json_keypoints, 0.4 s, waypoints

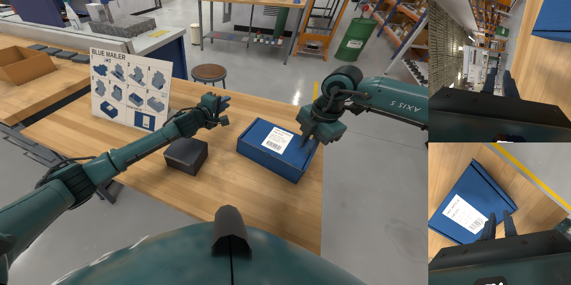R 475 -247 137, 0 -1 -100, -90 -44 0, 17. L 648 -1 171, 82 -55 -15, -12 9 -99, 18. Base. Head 4 47. Camera 109 5 530, 68 5 -73, 7 -100 0
{"right": {"points": [474.9, -245.5, 256.8, 491.8, -239.0, 136.7, 458.6, -255.2, 136.8]}, "left": {"points": [549.7, 64.7, 188.6, 646.2, 0.5, 152.1, 650.7, -2.9, 189.7]}, "base": [0.0, 0.0, 0.000], "head": [0.070, 0.819]}

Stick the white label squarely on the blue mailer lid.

{"right": {"points": [414.8, -326.0, 260.5, 441.0, -326.2, 140.6, 389.0, -328.9, 140.5]}, "left": {"points": [549.5, 64.7, 188.6, 646.0, 0.6, 152.0, 650.5, -2.9, 189.6]}, "base": [0.1, 0.0, 0.000]}
